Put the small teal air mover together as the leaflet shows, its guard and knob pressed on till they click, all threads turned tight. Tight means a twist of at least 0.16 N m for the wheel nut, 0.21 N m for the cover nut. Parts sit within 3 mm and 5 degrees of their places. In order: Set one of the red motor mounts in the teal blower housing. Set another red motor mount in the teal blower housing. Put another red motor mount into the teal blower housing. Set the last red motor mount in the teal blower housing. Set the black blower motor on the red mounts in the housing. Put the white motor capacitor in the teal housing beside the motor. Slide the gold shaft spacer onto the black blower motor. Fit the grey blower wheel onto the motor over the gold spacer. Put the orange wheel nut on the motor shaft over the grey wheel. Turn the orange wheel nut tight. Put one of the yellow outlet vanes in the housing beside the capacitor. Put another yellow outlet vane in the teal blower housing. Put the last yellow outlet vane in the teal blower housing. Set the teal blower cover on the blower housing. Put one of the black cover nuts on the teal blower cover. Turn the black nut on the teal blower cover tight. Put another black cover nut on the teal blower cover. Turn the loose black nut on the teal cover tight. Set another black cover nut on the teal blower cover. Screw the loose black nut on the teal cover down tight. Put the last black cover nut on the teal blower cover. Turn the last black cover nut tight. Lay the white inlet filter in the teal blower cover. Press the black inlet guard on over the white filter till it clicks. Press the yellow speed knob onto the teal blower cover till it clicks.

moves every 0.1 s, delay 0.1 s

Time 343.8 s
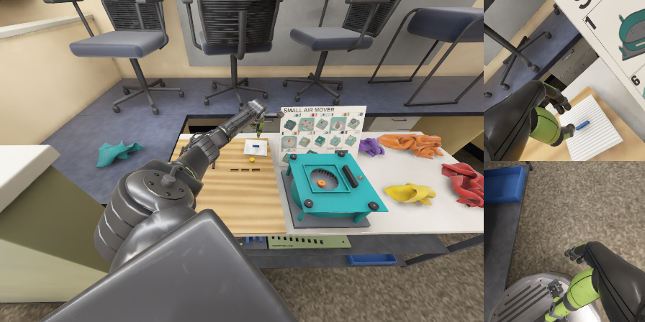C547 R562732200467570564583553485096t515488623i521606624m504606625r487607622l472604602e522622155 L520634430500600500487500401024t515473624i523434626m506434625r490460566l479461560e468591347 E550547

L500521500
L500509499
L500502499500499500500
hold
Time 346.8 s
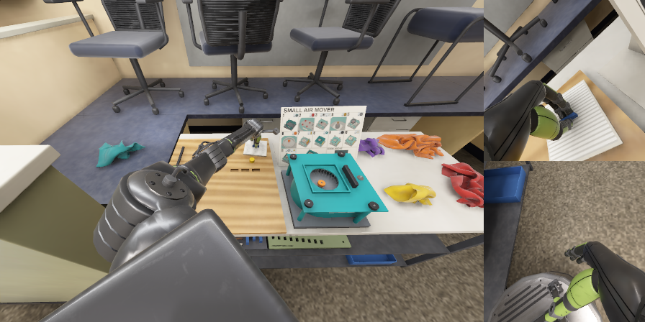C547 R562732200467570564583553485096t515488623i521606624m504606625r487607622l472604602e522622155 L517656431499600500490500401001t515462624i524446625m506446625r490460564l479461558e473595344 E550547

Lm499508496
Lr500500497
L500497499r500500497l500500498
L500489499
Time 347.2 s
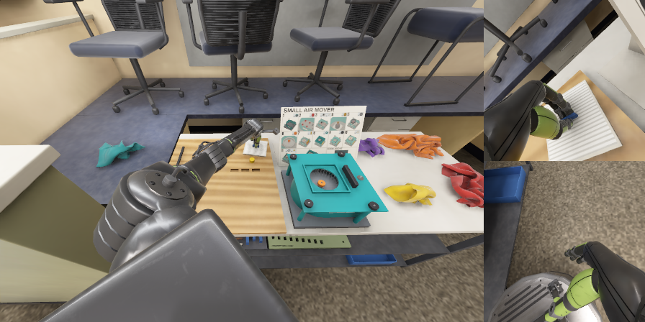C547 R562732200467569564583553485096t515488623i521606624m504606625r487607622l472604602e522622155 L517656431499600501490500401001t515462624i524447625m506445625r490460561l479460555e473595344 E550547

L500479499r500499497l500500498
L500466499
L500456499e486488507
L500449497r499499499l500499499
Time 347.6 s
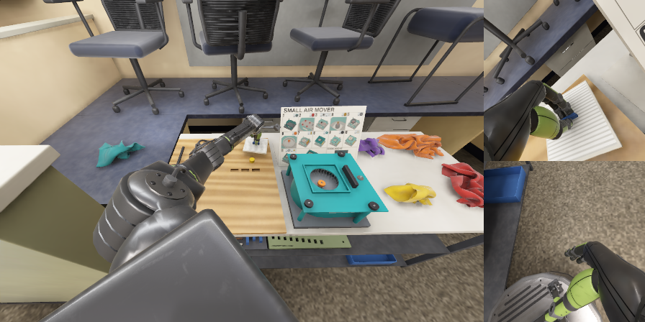C547 R562732200467570564583553485096t515488623i521606624m504606625r487607622l472604602e522622155 L517651431499600501490501401001t515462624i524447625m506445625r490459558l479460553e470594345 E550547

L501449493
L502454487500503500500
L502463482500507500500t503481493r500499499l500499499
L502475479499512500500
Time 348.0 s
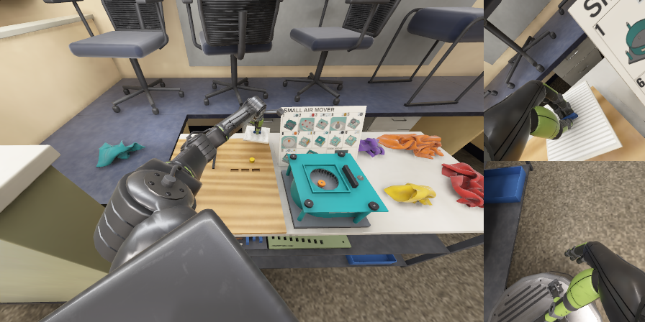C547 R562732200467569564583553485096t515488623i521606624m504606625r487607622l472604602e522622155 L518628428500600501488501401001t515462624i524447625m506445625r490458557l478459552e463589347 E550547

L502483479499516500500
L502488478500518500500
L503490476500518500500
L504491475500518500500
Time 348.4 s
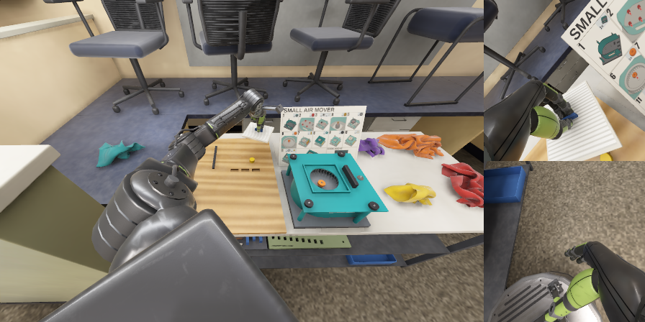C547 R562732200467569564583553485096t515488623i521606624m504606625r487607622l472604602e522622155 L519620419500600501467501406001t515462624i524447625m506445625r490458556l478458551e454588347 E550547

L505493474499518500500
L506494474499518500500
L508494476500518500500
L510494479500518500500
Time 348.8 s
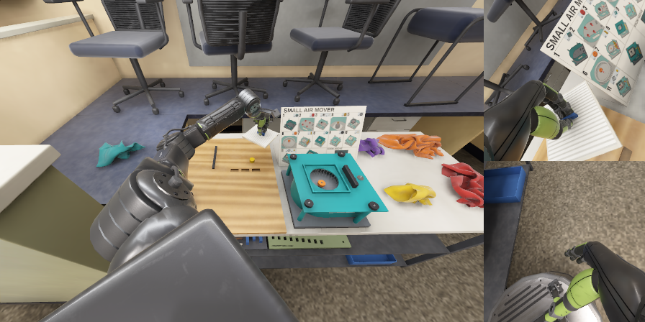C547 R562732200467570564583553485096t515488623i521606624m504606625r487607622l472604602e522622155 L521617409500600501443501418001t515462624i524447625m506445625r490458556l478458551e447587346 E550547

L513495481500518500500
L515495484500518500500i497511496m500508496r500499500
L517495486500518500500
L520496489500518500500
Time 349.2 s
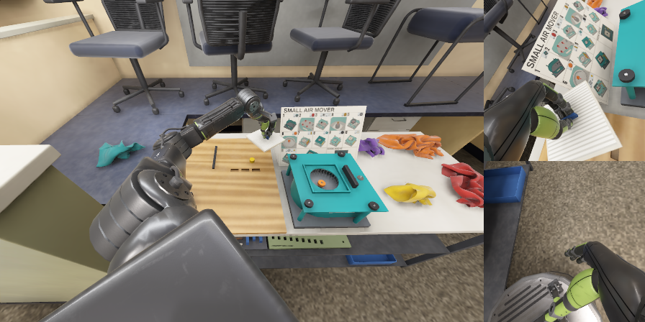C547 R562732200467570564583553485096t515488623i521606624m504606625r487607622l472604602e522622155 L526615401500600502423501436001t515462624i524447625m506445625r490458556l478458551e446586346 E550547

L522496491500518500500
L524496493500517500500
L526497495500517500500
L528497497500518500500
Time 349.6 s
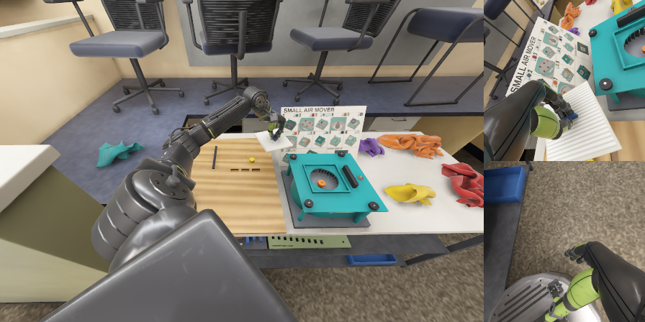C547 R562732200467570564583553485096t515488623i521606624m504606625r487607622l472604602e522622155 L535614397500600502409501458001t515462624i524447626m506445625r490457556l478458551e453587347 E550547

L529497499501518500500
L528496499501517500500
L528496499501517500500
L526496499501516500500
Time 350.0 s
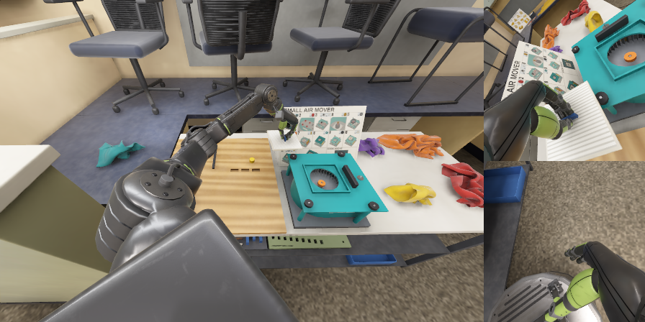C547 R562732200467570564583553485096t515488623i521606624m504606625r487607622l472604602e522622155 L546613397501600502401501483001t515462624i524447626m506445625r490457556l478458551e467586349 E550547

L522497499501514500500
L513498498500509500500
L504498499500503500500
hold
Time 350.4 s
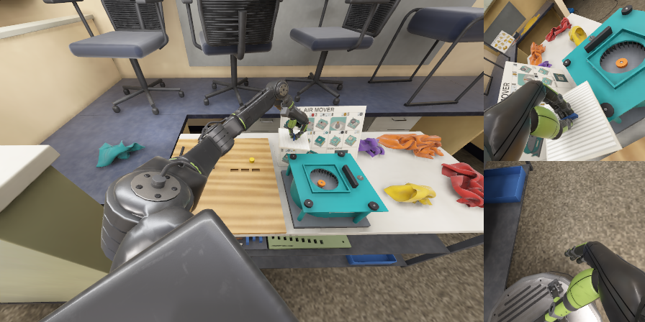C547 R562732200467569564583553485096t515488623i521606624m504606625r487607622l472604602e522622155 L555613396501600502400501504001t515462624i524447626m506445625r490457556l478458551e479582350 E550547

hold
Lt504481493i496511495
hold
B500497501
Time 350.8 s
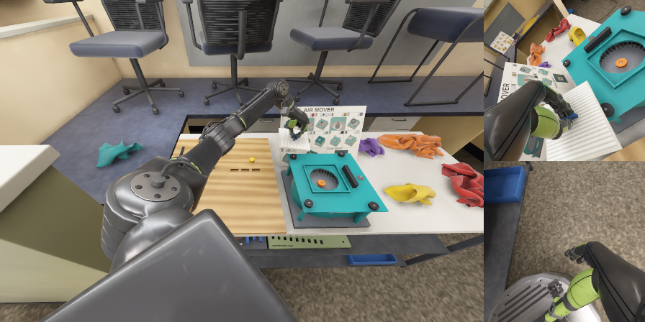C547 R562732200467569564583553485096t515488623i521606624m504606625r487607622l472604602e522622155 L555613397501600502400501504001t515462624i524447626m506445625r490457556l478458551e479582350 E550547

B500489503
B499477506
B499465509
B499454512
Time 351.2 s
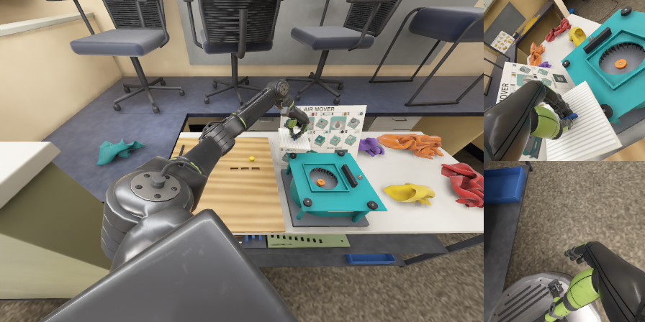C547 R563731199467570564583553484096t515488623i521606624m504606625r487607622l472604602e524622153 L556613396501600501400501504001t514462624i522447626m506446625r490457556l478458551e481582347 E550547

B499446513
B499441515
B500438516
B500438516
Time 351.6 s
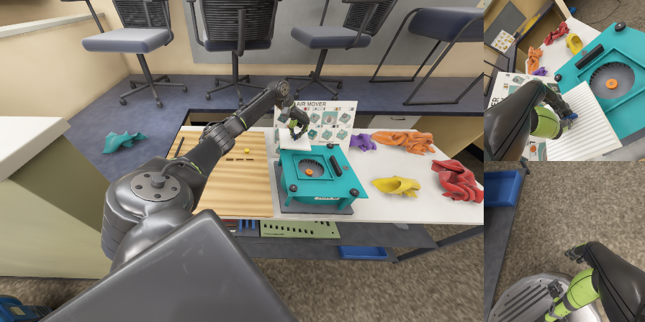C547 R563732200467569564583553485096t515488623i521606624m504606625r487607622l472604602e525622153 L556613396501600502400501504001t514462624i522447626m506446625r490457556l478458551e481582347 E550547

B499440515
B499446514
B499453513
B499462510
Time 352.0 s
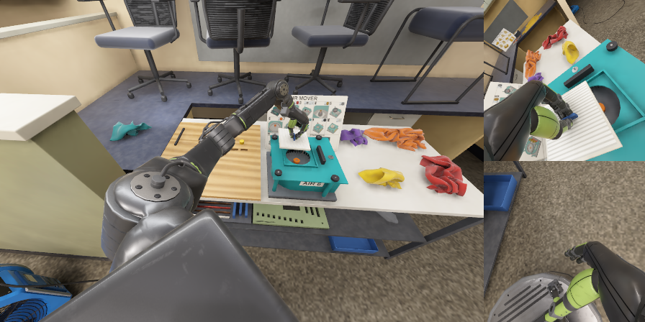C547 R562732200467569564583554485096t515488623i521606624m504606625r487607622l472604602e521622156 L555613397501600502400501504001t514462624i522447626m506446625r490457556l478458551e478582351 E550547

L498500502 B499473507
B500486503
hold
hold
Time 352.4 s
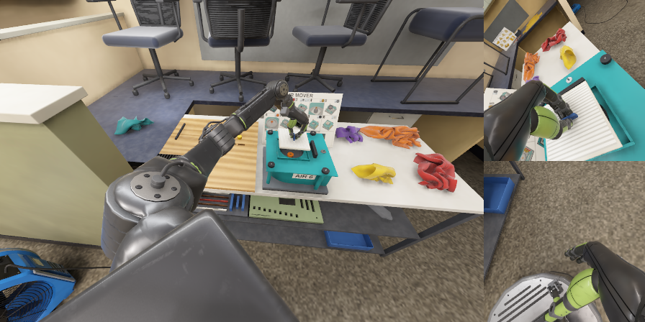C546 R561732201467569564583554485096t515488623i521606624m504606625r487607622l472604602e521622157 L555612397501600502400501504001t514462624i522447626m506446625r490457556l478458551e478582351 E550547

hold
hold
hold
hold
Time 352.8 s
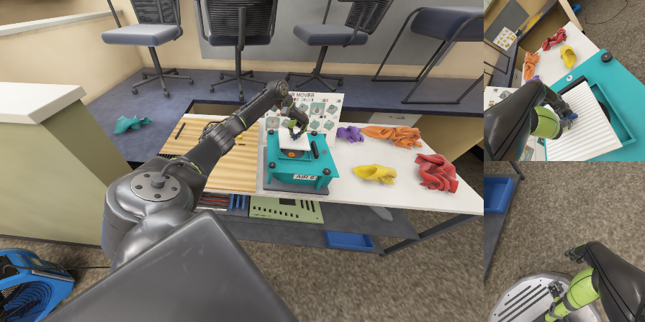C547 R562731200467570564583553484096t515488623i521606624m504606625r487607622l472604602e522622155 L556613396501600502400501504001t514462624i522447626m506446625r490457556l478458551e480582349 E550547

hold
hold
hold
L501505495
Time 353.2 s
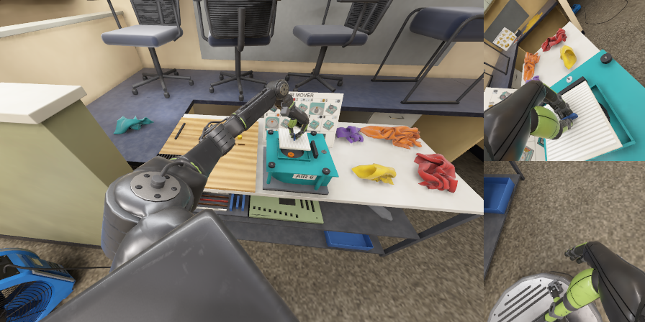C547 R562732200467569564583553485096t515488623i521606624m504606625r487607622l472604602e522622155 L555613397501600502400501504001t514462624i522447626m506446625r490457556l478458551e479582350 E550547

L503513492500501500500
L503519493
L501519497
L500512499
